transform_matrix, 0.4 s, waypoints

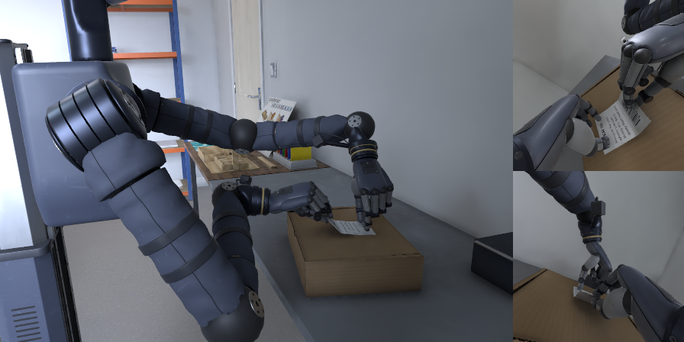R 496 -43 107, 73 -11 -68, 63 -31 72, 0, tips 16 42 123, 17 52 124, 7 45 63, -10 43 56, -22 42 51. L 577 -64 93, 0 0 -100, 22 98 0, 18, tips 15 -24 125, 15 -70 125, 6 -44 75, -10 -40 67, -22 -39 59. Base. Camera 136 -804 433, 25 94 -25, 96 -27 -4
right matrix: 0.287 0.626 0.725 0.496 0.945 -0.309 -0.107 -0.043 0.157 0.716 -0.680 0.107; gripper: 0.000; thumb: 0.016 0.042 0.123; index: 0.017 0.052 0.124; middle: 0.007 0.045 0.063; ring: -0.010 0.043 0.056; little: -0.022 0.042 0.051
left matrix: -0.975 0.221 0.002 0.577 0.221 0.975 0.001 -0.064 -0.002 0.001 -1.000 0.093; gripper: 0.018; thumb: 0.015 -0.024 0.125; index: 0.015 -0.070 0.125; middle: 0.006 -0.044 0.075; ring: -0.010 -0.040 0.067; little: -0.022 -0.039 0.059
base: 0.000 0.000 0.000

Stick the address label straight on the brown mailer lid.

right thumb: 0.019 0.052 0.119; index: 0.018 0.044 0.121; middle: 0.007 0.044 0.063; little: -0.021 0.041 0.051
left matrix: -0.975 0.221 0.002 0.577 0.221 0.975 0.001 -0.064 -0.001 0.002 -1.000 0.084; middle: 0.007 -0.044 0.074; ring: -0.010 -0.040 0.066; little: -0.021 -0.039 0.059
